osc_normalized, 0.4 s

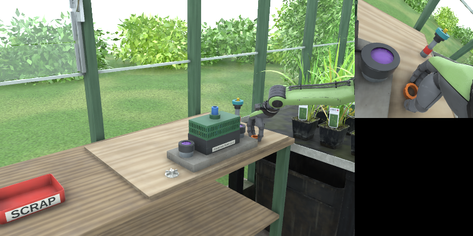R 412 -433 28, 2 0 -100, 64 -77 1, 43, tips 15 18 124, 24 76 125, 6 76 125, -10 40 65. Base. Camera 219 758 486, 40 -86 -31, -91 -42 -2

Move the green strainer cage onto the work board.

[0.004, 0.003, 0.141, -0.002, 0.000, -0.107, 0.06, -0.001, -0.006, 0.000, 0.000, 0.000, 0.000, 0.000, 0.006, 0.000, 0.000, 0.000, 0.000, 0.000, 0.000, 0.000]
